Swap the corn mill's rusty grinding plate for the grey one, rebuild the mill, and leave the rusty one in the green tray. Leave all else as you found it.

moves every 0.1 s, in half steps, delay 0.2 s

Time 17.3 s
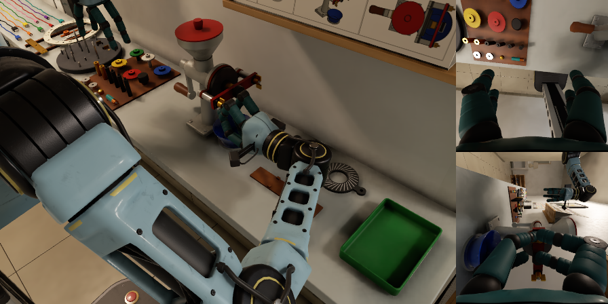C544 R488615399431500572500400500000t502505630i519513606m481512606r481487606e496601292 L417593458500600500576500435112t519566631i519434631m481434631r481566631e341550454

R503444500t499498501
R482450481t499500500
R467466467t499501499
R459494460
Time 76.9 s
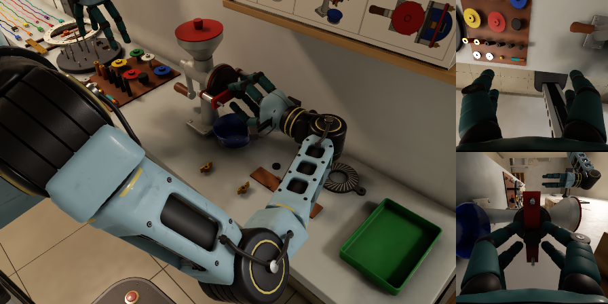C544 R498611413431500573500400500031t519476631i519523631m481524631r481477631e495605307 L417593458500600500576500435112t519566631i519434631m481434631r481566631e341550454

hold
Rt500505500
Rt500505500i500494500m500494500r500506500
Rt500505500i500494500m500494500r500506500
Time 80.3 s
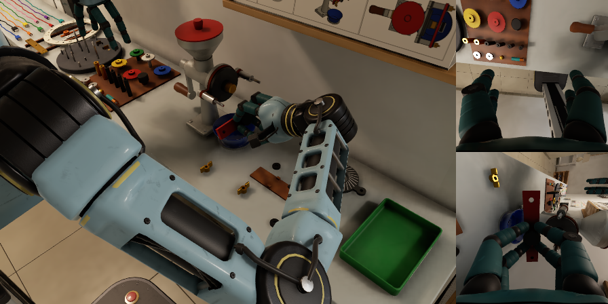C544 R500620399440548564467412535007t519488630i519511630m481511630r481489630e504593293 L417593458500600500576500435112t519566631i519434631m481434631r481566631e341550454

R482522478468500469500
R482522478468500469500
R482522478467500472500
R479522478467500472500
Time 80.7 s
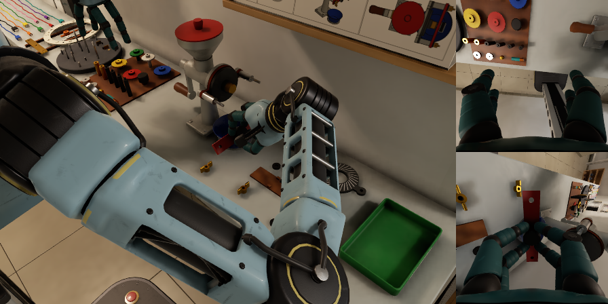C544 R497625395451570552452429551007t519488630i519511630m481511630r481489630e507588291 L417593458500600500576500435112t519566631i519434631m481434631r481566631e341550454

R479522478468500469500
R479522481468500469500
R478520484468500469500
R477520485466500470500
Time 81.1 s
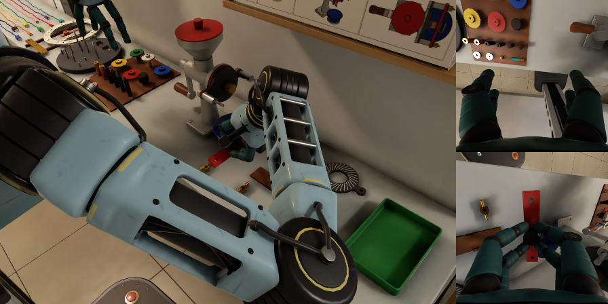C544 R494630391466587536441450563007t519488630i519511630m481511630r481489630e509586294 L417593458500600500576500435112t519566631i519434631m481434631r481566631e341550454

R477522485468498469500
R475524486468498469500
R475526486468500469500
R479528488471500474500
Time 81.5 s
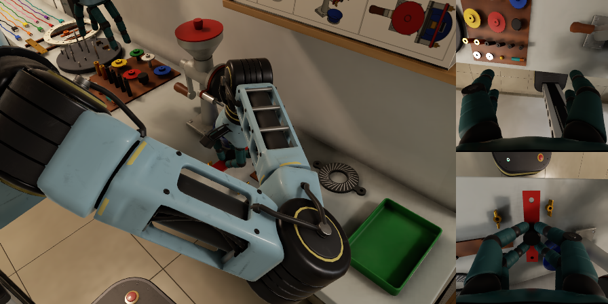C544 R491634388481596520434473570007t519488630i519511630m481511630r481489630e510588301 L417593458500600500576500435112t519566631i519434631m481434631r481566631e341550454

R485532493479500481500
R492528496486500488500
R496516498
hold
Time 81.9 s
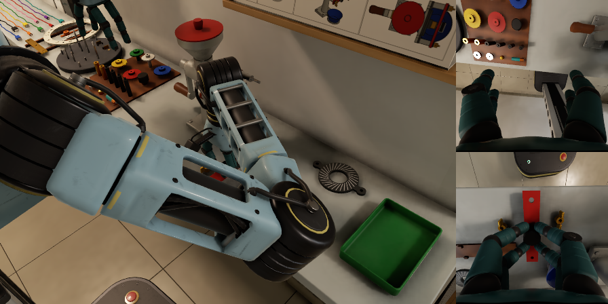C544 R488640386499600502431498573007t519488630i519511630m481511630r481489630e509592311 L417593458500600500576500435112t519566631i519434631m481434631r481566631e341550454

hold
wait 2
R500502497500498500500
R499508496
R499510496
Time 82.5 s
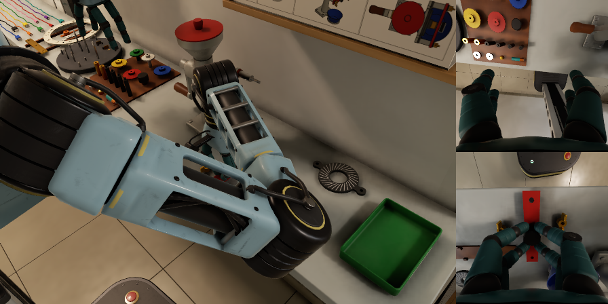C544 R488641386500600500432500573007t519488630i519511630m481511630r481489630e508593312 L417593458500600500576500435112t519566631i519434631m481434631r481566631e341550454

R499508496
R500504497t500507497i500486493m500487493r500514493
Rt500496500i500501499m500501499r500499499
Rt500489501i500511501m500511501r500489501
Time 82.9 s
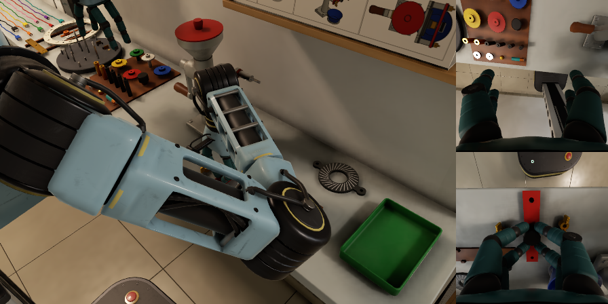C544 R488643385500600500431500572007t519488630i519511630m481511630r481489630e508593312 L417593458500600500576500435112t519566631i519434631m481434631r481566631e341550454

Rt500487501i500514501m500513501r500487501
Rt500491501r500487501
Ri500507501r500494501
Ri500502500r500498500
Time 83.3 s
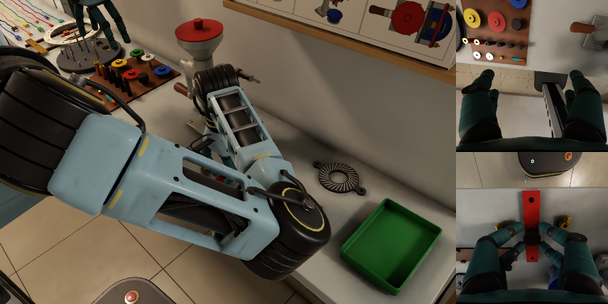C544 R488643385500600500431500572026t519478631i519520631m481520631r481480631e508593312 L417593458500600500576500435112t519566631i519434631m481434631r481566631e341550454

hold
hold
R499484498
R502470499502498503500
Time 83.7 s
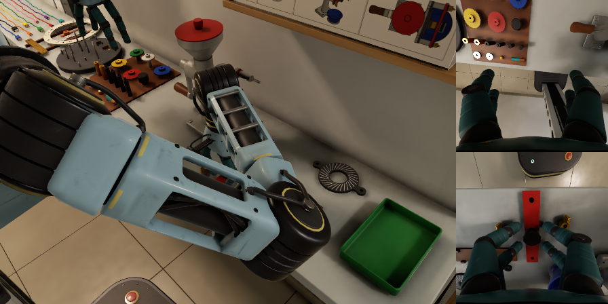C544 R488643385500600500431500572032t519476631i519524631m481524631r481476631e508593312 L417593458500600500576500435112t519566631i519434631m481434631r481566631e341550454

R510458503511500512500t500504499i500493498m500494498r500507498
R521456509521500522500t500502500i500497500m500497500r500503500
R536458519533500533500t500505499i500492498m500492498r500509498
R549462527541500540500t500500501i500501501m500500501r500499501
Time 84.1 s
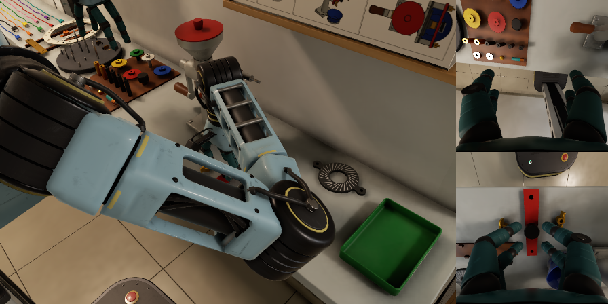C544 R488639386498600502431497572030t519477631i519523631m481523631r481477631e509592311 L417593458500600500576500435112t519566631i519434631m481434631r481566631e341550454

R553466533546500543500t500504499i500494498m500494498r500507498
R554468537550502545500t500499501i500503501m500503501r500496501
R553466543550502545500r500497501
R551464547550502545500
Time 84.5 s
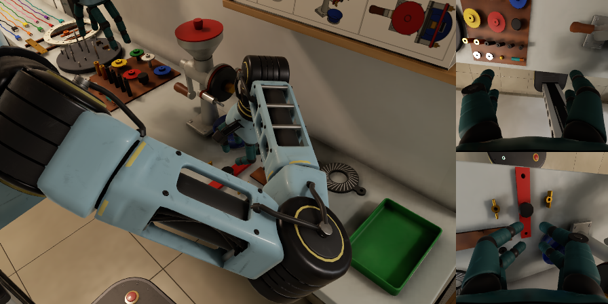C544 R496632392473593526436462567021t519481630i519518630m481518630r481483630e510588302 L417593458500600500576500435112t519566631i519434631m481434631r481566631e341550454

R549462548550502545500m500502501
R546462551552502544500t500499500
R543460553552502544500
R541460554550502545500
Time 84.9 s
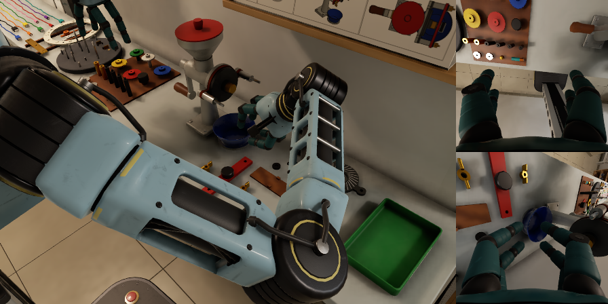C544 R505625401450570551452428551026t519479631i519521631m481521631r481479631e509589299 L417593458500600500576500435112t519566631i519434631m481434631r481566631e341550454

R540462555550502545500
R536462558550500545500
R530468559549500544500
R519472560546500543500
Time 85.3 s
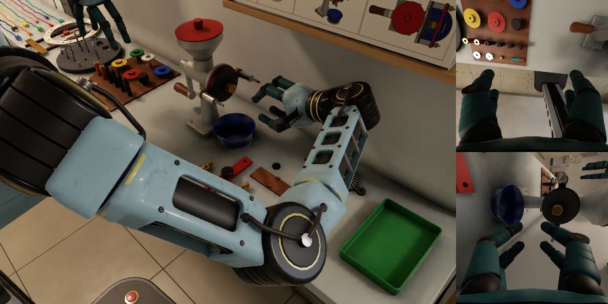C544 R512617411435535567476406526026t519478631i519521631m481521631r481479631e506595308 L417593458500600500576500435112t519566631i519434631m481434631r481566631e341550454

R493482559532502531500
R467490556517502517500
R455496547
R461496535
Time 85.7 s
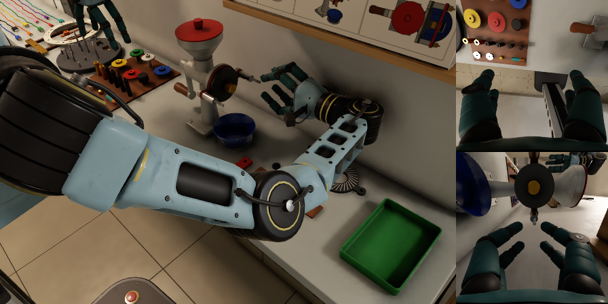C544 R515612420430503572498400503026t519478631i519521631m481521631r481479631e502598325 L417593458500600500576500435112t519566631i519434631m481434631r481566631e341550454

R478498521
hold
hold
hold
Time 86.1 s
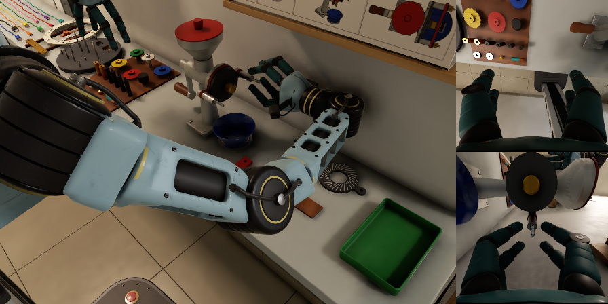C544 R509612428431500572500400500026t519478631i519521631m481521631r481479631e500599329 L417593458500600500576500435112t519566631i519434631m481434631r481566631e341550454

R498498497
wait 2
R494498502502500499500
R489498508
R487498512
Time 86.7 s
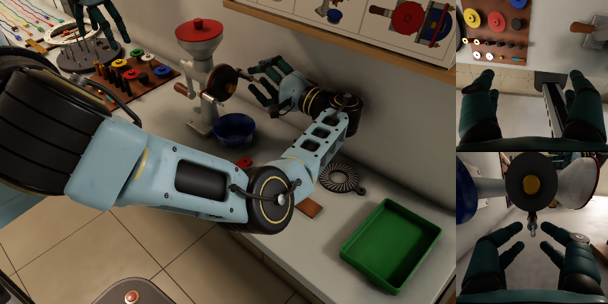C544 R509612428431500572500400500026t519478631i519521631m481521631r481479631e500599329 L417593458500600500576500435112t519566631i519434631m481434631r481566631e341550454

R488498511
R492498506
hold
hold
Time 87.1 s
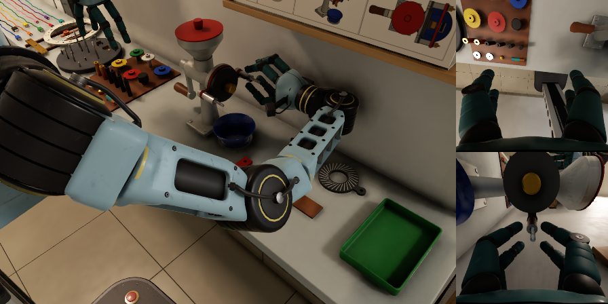C544 R507611430431500572500400500026t519478631i519521631m481521631r481479631e499599330 L417593458500600500576500435112t519566631i519434631m481434631r481566631e341550454

Rt500505500i500496500m500495500r500505500
hold
Rt500505500m500495500r500505500
Rt500505500i500496500m500495500r500505500
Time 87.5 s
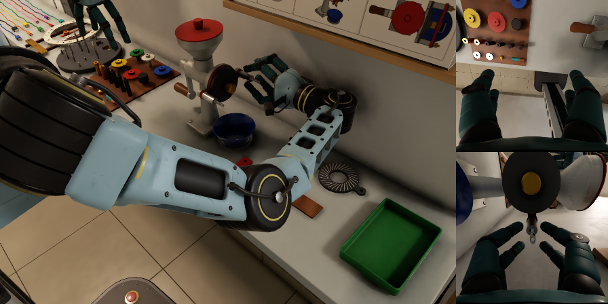C544 R506611430431500572500400500025t519479631i519521631m481521631r481480631e499599330 L417593458500600500576500435112t519566631i519434631m481434631r481566631e341550454

Rt500505500i500496500m500495500r500505500
Rt500505500m500495500r500505500
Rt500500499i500501500m500495500r500505500
Rt500499500m500495500r500505500
